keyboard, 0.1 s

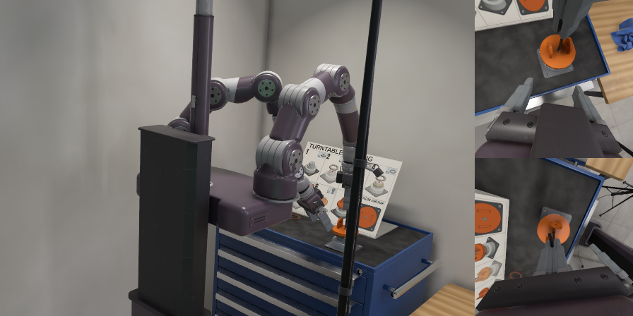R 402 552 1675, 0 100 0, -25 0 -97, 4. L 312 600 1636, 53 82 22, 38 0 -93, 81. Base. Camera 701, 1 24 97, 100 -6 0

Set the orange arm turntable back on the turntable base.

R> d1 w1 e13 x4
